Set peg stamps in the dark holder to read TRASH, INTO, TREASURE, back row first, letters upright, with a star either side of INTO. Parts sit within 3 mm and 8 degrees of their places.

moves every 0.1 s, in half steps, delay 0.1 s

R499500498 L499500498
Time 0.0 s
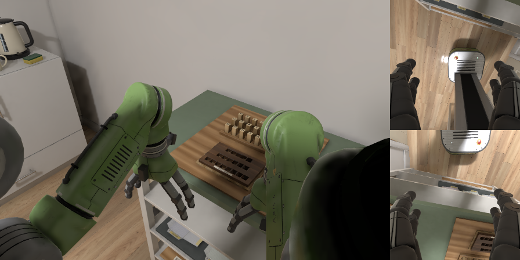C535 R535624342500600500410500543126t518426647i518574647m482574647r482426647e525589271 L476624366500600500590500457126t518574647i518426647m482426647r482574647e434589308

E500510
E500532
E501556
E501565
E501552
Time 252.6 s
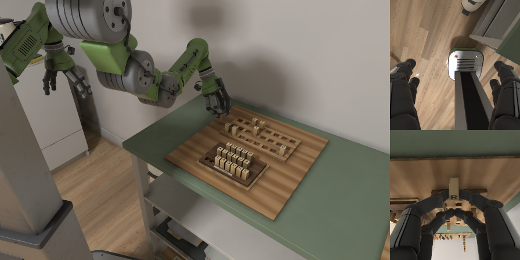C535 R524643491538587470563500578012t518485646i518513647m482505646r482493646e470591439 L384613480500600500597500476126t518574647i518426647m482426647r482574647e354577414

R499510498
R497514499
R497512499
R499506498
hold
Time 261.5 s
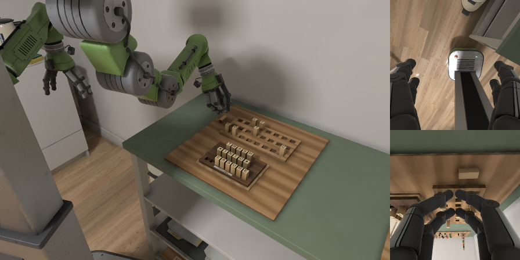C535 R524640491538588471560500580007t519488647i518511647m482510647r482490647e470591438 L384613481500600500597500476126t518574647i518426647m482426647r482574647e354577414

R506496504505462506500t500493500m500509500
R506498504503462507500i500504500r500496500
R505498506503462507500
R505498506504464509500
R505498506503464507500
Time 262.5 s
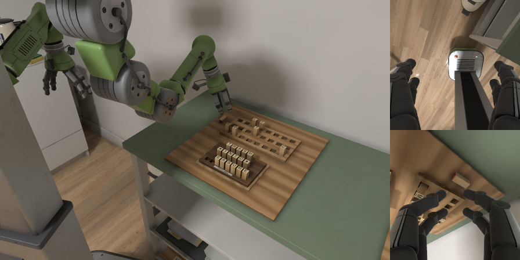C535 R527640495534594500498500600028t519478647i518522647m482522647r482478646e470596428 L384613480500600500597500476126t518574647i518426647m482426647r482574647e354577415

R503498507500462509500
R503498505499462507500
R503498505497464508500
R502498508497464508500
R503496507497462508500
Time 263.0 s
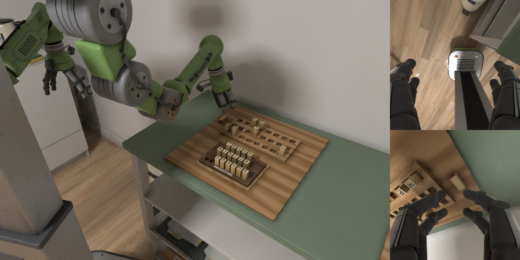C535 R528640497525596509466500594028t519478647i518522647m482522647r482478646e472596427 L384613480500600500597500476126t518574647i518426647m482426647r482574647e354577415

R503498507497462508500
R502498508496462506500
R500498509496464506500
R499498507494464507500
R499498507494462507500
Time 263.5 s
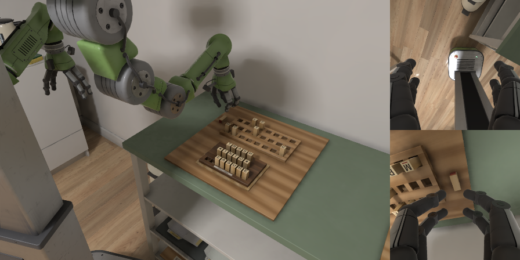C535 R528640500515598512437500578028t519478647i518522647m482522647r482478646e476593429 L384613480500600500597500476126t518574647i518426647m482426647r482574647e354577415

R499498507494462505500
R500498504495472504500
R498498501497486504500
hold
hold
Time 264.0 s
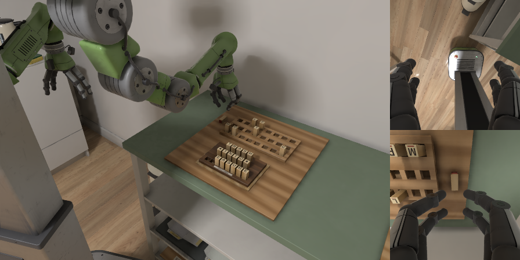C535 R528640502508599511420500561028t519478647i518522647m482522647r482478646e479590432 L384613481500600500597500476126t518574647i518426647m482426647r482574647e354577414

R499498498
R499518498t500502499i500497499m500497499r500502499
R498552496t500505499i500492498m500492498r500507498
R498568496t500501500i500498500m500498500r500501500
R499556498t500504499i500495499m500495499r500505499
R499536498t500499501i500503501m500503501r500498501
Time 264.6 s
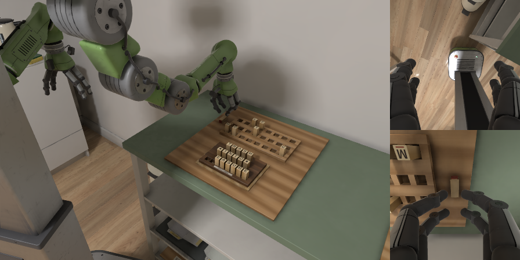C535 R528648501508599511421500561020t519481646i518517645m482517646r482482645e479591432 L384613480500600500597500476126t518574647i518426647m482426647r482574647e354578415

R496524497501500497500r500498501
R496514497
hold
hold
Rt500499500
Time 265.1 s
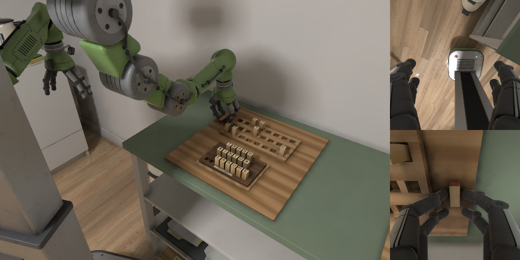C535 R528654501509599511421500561023t519481647i518520646m482520646r482480646e478593431 L383613480500600500597500476126t518574647i518426647m482426647r482574647e354577414

hold
Rt500505500i500496500m500495500r500504500
hold
Rm500495500r500505500
Rt500505500i500496500m500495500r500505500
Rt500505500i500496500m500495500r500505500
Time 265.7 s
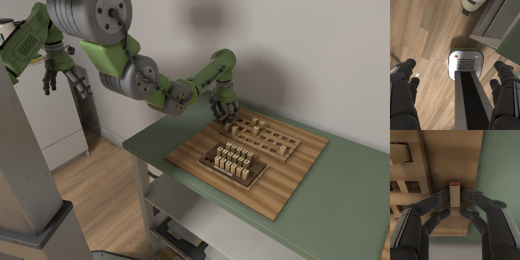C535 R528654501509599511421501561016t519485647i518516646m482515647r482484646e478593431 L384613480500600500597500476126t518574647i518426647m482426647r482574647e354577415

Rt500503500i500499500m500495500r500505500
Rt500500499i500501500m500495500r500505500
Rm500495500r500505500
Rm500495500r500505500
Rm500496500r500505500
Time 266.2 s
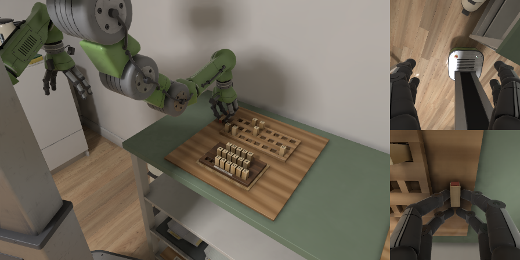C535 R528654501509599511421501561014t519486647i518516646m482508647r482491647e478592431 L384613480500600500597500476126t518574647i518426647m482426647r482574647e354578415

Rt500504499i500495499m500496498r500504498
Rt500507498i500492498m500492496r500507496
Rt500506498i500492497
Rt500506498i500491497r500507496
Rr500507497
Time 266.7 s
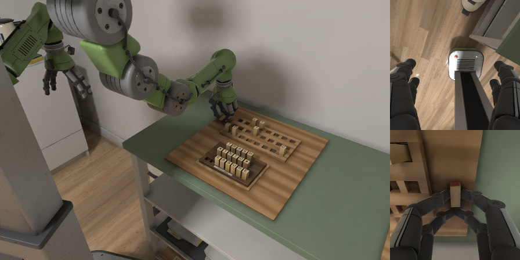C535 R528655501509599511421500561012t519487646i518515646m482506646r482494646e478593431 L384613480500600500597500476126t518574647i518426647m482426647r482574647e354577415

hold
R499496498
R499492498
R500476500
R500452500
R497436499
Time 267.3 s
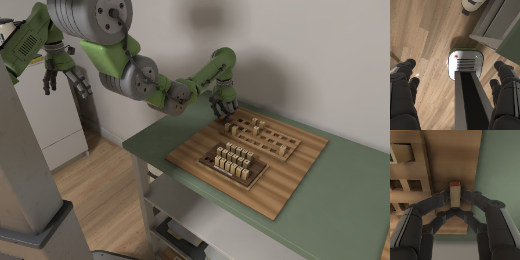C535 R528650501509599511421500561012t519487646i518515646m482506646r482494646e478592431 L384613481500600500597500476126t518574647i518426647m482426647r482574647e354577415

R497432499
R496446497500492500500
R495470498500476500500
R492492497498464501500
R492500497498460501500
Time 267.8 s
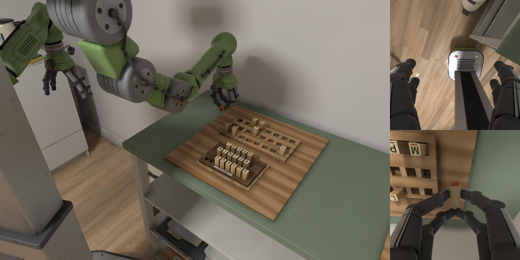C535 R527640501508599512415500552012t519487646i518515646m482506646r482494646e478591431 L384613480500600500597500476126t518574647i518426647m482426647r482574647e354577414

R492500497500460500500
R489498496500462500500
R489498496500462500500
R489498496500460500500
R491498495500460500500
